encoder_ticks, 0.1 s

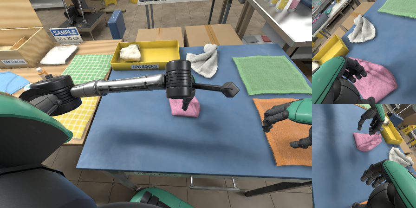R joints 78 72 -75 124 95 -55 -23, 428 -149 907, -1 0 -100, 34 94 -1, 47, tips 15 16 125, 21 78 125, 4 78 126, -12 78 122, -28 80 109. L joints 55 46 -61 133 26 -101 79, 451 116 883, 2 0 -100, -98 -22 -2, 47, tips 16 -18 124, 21 -79 125, 4 -82 125, -12 -81 121, -27 -83 109. Torso joints 227. Base. Head 29 45. Camera 149 39 1270, 51 34 -79, 47 -88 -8
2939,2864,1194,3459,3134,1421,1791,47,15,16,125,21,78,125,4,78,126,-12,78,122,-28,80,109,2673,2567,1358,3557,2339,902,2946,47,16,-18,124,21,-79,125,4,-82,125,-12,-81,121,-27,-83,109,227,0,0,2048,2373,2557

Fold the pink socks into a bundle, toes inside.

2939,2864,1194,3459,3134,1421,1791,48,15,16,125,21,78,125,4,78,125,-12,78,121,-28,80,109,2650,2560,1334,3537,2286,914,2973,39,15,-20,123,21,-77,125,4,-79,125,-12,-81,121,-28,-84,109,227,0,0,2048,2372,2557
